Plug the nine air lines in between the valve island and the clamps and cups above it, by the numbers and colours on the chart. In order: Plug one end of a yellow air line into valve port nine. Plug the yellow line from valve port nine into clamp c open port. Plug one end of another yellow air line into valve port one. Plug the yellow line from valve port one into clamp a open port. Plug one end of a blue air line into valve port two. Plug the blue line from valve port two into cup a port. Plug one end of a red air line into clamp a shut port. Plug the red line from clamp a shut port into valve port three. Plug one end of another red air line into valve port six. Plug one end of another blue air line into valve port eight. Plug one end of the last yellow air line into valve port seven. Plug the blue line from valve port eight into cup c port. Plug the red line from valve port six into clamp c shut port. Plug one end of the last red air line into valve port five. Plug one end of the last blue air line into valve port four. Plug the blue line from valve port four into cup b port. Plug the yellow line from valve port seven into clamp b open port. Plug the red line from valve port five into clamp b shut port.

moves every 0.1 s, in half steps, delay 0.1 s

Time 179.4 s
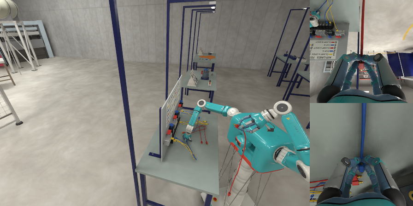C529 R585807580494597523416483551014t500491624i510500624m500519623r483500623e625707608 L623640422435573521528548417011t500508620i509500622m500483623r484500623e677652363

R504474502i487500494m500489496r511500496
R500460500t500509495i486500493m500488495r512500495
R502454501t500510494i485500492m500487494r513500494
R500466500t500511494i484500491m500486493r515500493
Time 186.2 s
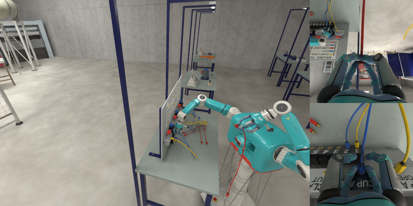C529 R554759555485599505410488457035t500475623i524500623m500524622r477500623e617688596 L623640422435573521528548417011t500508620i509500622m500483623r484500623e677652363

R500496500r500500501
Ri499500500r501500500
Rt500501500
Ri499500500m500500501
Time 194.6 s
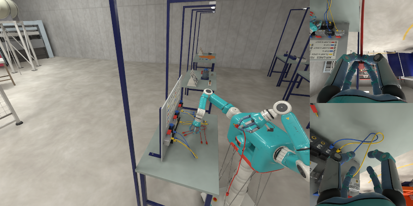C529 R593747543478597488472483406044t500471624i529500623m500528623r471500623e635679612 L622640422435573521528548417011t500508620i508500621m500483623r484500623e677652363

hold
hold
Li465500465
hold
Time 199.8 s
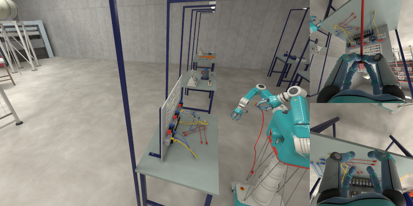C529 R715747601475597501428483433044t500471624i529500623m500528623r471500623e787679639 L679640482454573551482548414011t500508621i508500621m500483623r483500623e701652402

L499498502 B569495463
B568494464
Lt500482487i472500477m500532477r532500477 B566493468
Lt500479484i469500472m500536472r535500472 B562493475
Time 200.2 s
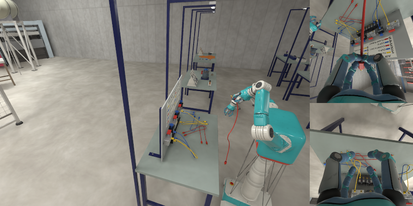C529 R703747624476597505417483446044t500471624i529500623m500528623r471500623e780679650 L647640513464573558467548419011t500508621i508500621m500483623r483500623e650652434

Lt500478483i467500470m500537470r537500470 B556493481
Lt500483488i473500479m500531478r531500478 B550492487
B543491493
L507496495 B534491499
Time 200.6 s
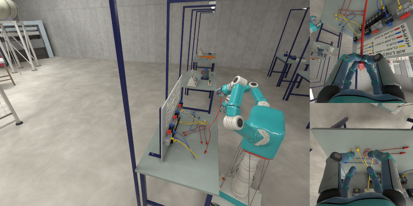C529 R697747638477597508413483455044t500471624i529500623m500528623r471500623e777679655 L630640534470573561459548422011t500508621i508500621m500483623r483500623e628652451

B524490506
B515490513
hold
hold
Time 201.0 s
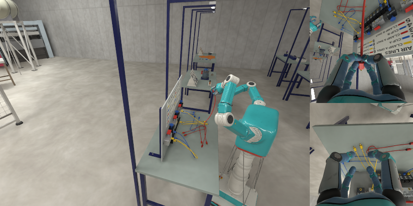C529 R692747644477597508412483456044t500471624i529500623m500528623r471500623e773679659 L623640540471573562458548423011t500508621i508500621m500483623r483500623e617652461

hold
hold
hold
hold
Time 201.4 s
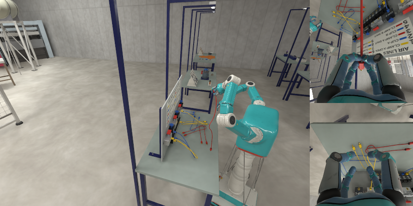C529 R691747643477597508412483455044t500471624i529500623m500528623r471500623e770679660 L624640538470573561459548423011t500508621i508500621m500483623r483500623e618652459

hold
hold
hold
hold
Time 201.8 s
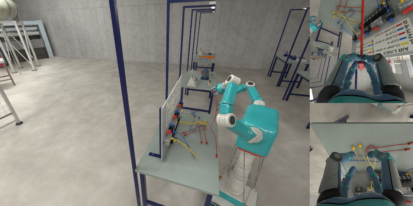C529 R691747643477597508412483455044t500471624i529500623m500528623r471500623e770679660 L624640538470573561459548423011t500508621i508500621m500483623r483500623e618652459

B500500500
hold
hold
hold
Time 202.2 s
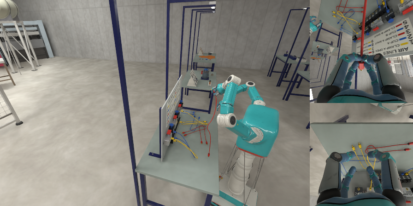C529 R691747642477597508412483455044t500471624i529500623m500528623r471500623e771679660 L624640538470573561459548422011t500508621i508500621m500483623r483500623e619652458

hold
hold
L492496512500494500500
L478498525498488499500
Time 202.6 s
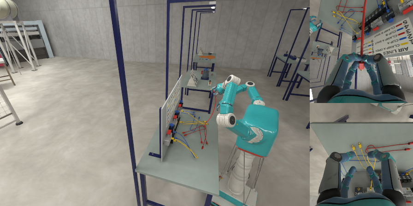C529 R691747643477597508412483455044t500471624i529500623m500528623r471500623e770679660 L623640538470573561459548422011t500508621i508500621m500483623r483500623e619652458

R502498501 L471500535498484499500
L467498537498484499500
L468498535498482499500
L469498534500482500500
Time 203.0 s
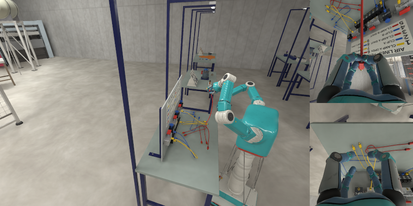C529 R691747643477597508412483455044t500471624i529500623m500528623r471500623e770679660 L616640546464574556469547417011t500508621i508500621m500483623r483500623e618650465

L468498535500482500500
L467498537498482499500
L467498537498482499500
L466498536498482499500
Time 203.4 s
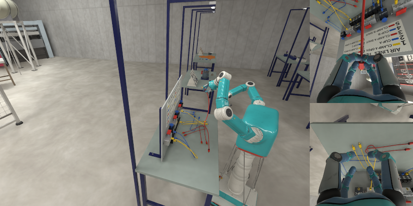C529 R691747643477597508412483455044t500471624i529500623m500528623r471500623e770679660 L609641554457575550481547414011t500508621i508500621m500483623r483500623e619649473

L466498536498482499500
L467498537500482500500
L468498535500482500500t500481486i471500476m500533475r533500475
L469500534498482499500t500479484i468500472m500536471r536500471
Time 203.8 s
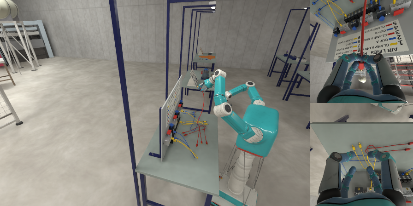C529 R691747643477597508412483455044t500471624i529500623m500528623r471500623e770679660 L601641562451576543493546411011t500508621i508500621m500483623r483500623e621647483

L471508530497482496500t500477481i466500467m500539467r539500467e514494539
L474518525497482496500t500476480i465500465m500540464r540500464e509498531
L480534512496482494500e499510520
L487550500496482491500e488518505
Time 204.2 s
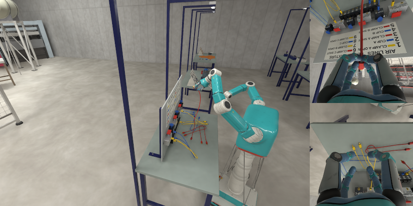C529 R691747643477597508412483455044t500471624i529500623m500528623r471500623e771679660 L595644568448578535506544410011t500508620i508500621m500483623r483500623e624646491

L497560480494488490500t500476480
L511564465494494490500t500480485i470500474m500535473r535500473
L518566457495496488500t500482487i472500477m500533476r533500476
R501498498 L518568455495494488500t500479484i469500472m500536471r536500471
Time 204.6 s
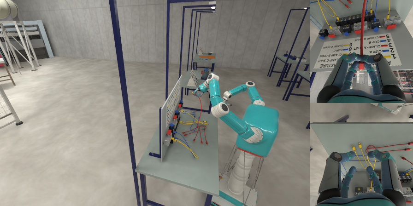C529 R691747643477597508412483455044t500471624i529500623m500528623r471500623e771679660 L595658564452583527517539410011t500508620i508500621m500483623r483500623e619651489

L517578450495494488500t500477481i466500467m500539466r539500466
L515586445495494488500t500476480i465500465m500540464r540500464
L511592438493492487500e477536436
R501496498 L513594435493490487500
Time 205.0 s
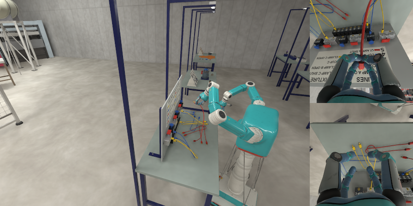C529 R691747643477597508412483455044t500471624i529500623m500528623r471500623e771679660 L598676553458588522524534409011t500508620i508500621m500483623r483500623e612659477

L515594436495490488500
L512596437495492488500
L511596436495492488500
L512596434496490487500t500478482i467500469m500538468r538500468
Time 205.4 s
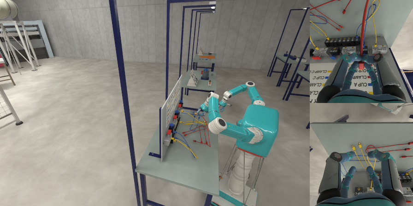C529 R691747643477597508412483455044t500471624i529500623m500528623r471500623e771679660 L600698539464592515533528410011t500508620i508500621m500483623r483500623e608667463

L511594436496490487500t500482487i472500477m500533476r533500476
L505594437495492488500t500483488i473500478m500532477r532500477e507532438
L484590444495494488500t500480485i470500474m500535473r535500473e509530444
L463588449497496489500t500483488i473500479m500531478r531500478e510532451
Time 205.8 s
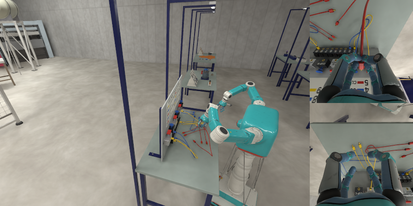C529 R691747643477597508412483455044t500471624i529500623m500528623r471500623e771679660 L601719525471595510541522411011t500508621i508500621m500483623r483500623e609675450

L441582456497498489500
L428580461496500491500
L420576463497500492500
L416574466497500492500t500482487i471500477m500533476r533500476
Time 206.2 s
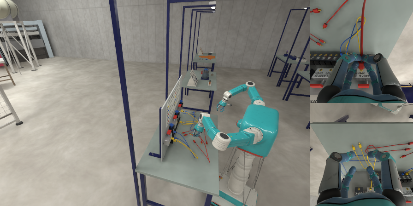C529 R691747643477597508412483455044t500471624i529500623m500528623r471500623e771679660 L588737516479597507544516411011t500508621i508500621m500483623r483500623e610683441

L410566474t500479484i468500472m500536471r536500471
L405556483499500497500t500477481i466500467m500539466r539500466
L401546492t500476480i465500465m500540464r540500464
L400540498
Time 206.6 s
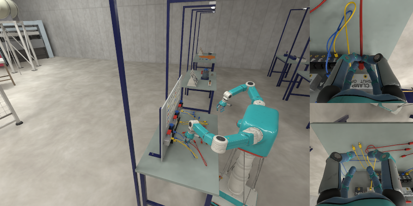C529 R691747643477597508412483455044t500471624i529500623m500528623r471500623e771679660 L565753511483598506544513411011t500508620i508500621m500483623r483500623e607692444

L411532502
L429524506
L455512508
L476504508t500478482i467500469m500538468r538500468
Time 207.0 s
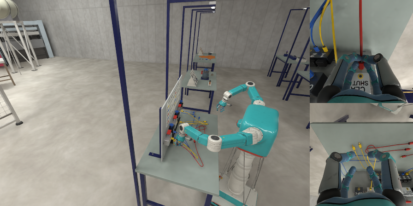C529 R691747643477597508412483455044t500471624i529500623m500528623r471500623e771679660 L551759512483598506544513411011t500508620i508500621m500483623r483500623e604696451

L489500503t500480485i470500474m500535473r535500473
Lt500483488i473500479m500531478r531500478
hold
hold
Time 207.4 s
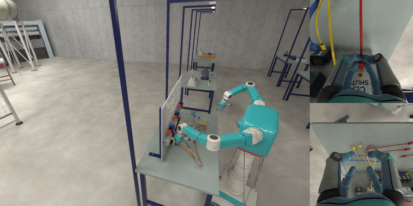C529 R691747643477597508412483455044t500471624i529500623m500528623r471500623e771679660 L548759513482598506544513411011t500508621i508500621m500483623r483500623e603698454

hold
hold
L503494499
hold
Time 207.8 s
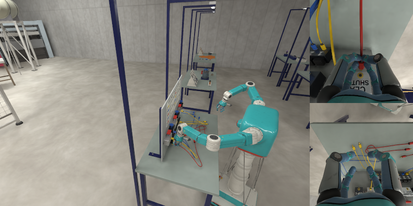C529 R691747643477597508412483455044t500471624i529500623m500528623r471500623e771679660 L548759513482598506544513411011t500508621i508500621m500483623r483500623e603698454

hold
hold
L496496503500502500500e498494508
L490494506499502502500
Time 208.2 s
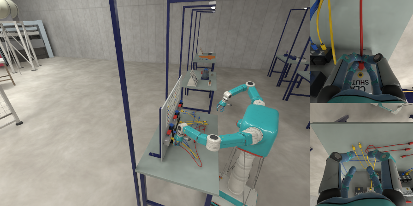C529 R691747643477597508412483455044t500471624i529500623m500528623r471500623e771679660 L548759513482598506544513411011t500508621i508500621m500483623r483500623e603697454

L483492507
L480494508499502502500
L478494509
L480496508
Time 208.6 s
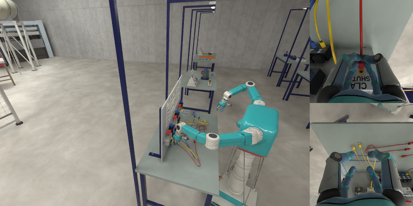C529 R691747643477597508412483455044t500471624i529500623m500528623r471500623e770679660 L544758515481598506543513411011t500508621i508500621m500483623r483500623e602697457

L487496504
L491496504t500481486i471500476m500533475r533500475
L492496503t500479484i468500472m500536471r536500471
Lt500477481i466500467m500539467r539500467
